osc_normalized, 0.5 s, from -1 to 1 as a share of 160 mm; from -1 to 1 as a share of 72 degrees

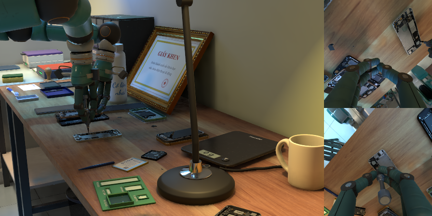R 508 -87 70, 0 0 -100, 64 77 0, 4, tips 0 -9 145, 12 9 146, -12 13 146. L 580 46 55, -29 -12 -95, -70 -65 29, 0, tips 0 6 145, 12 -4 146, -12 -3 146. Base. Camera 172 -1256 391, 43 87 -25, 90 -45 -2

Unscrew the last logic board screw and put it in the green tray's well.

[0.009, 0.017, -0.002, 0.000, 0.000, -0.534, 1.00, 0.000, 0.011, -0.006, 0.000, -0.011, -0.002, 0.000, -0.009, -0.003, 0.000, 0.000, 0.000, 0.000, 0.000, 0.000, 1.00, 0.000, 0.000, 0.000, 0.000, 0.000, 0.000, 0.000, 0.000, 0.000, 0.000, 0.000, 0.000]
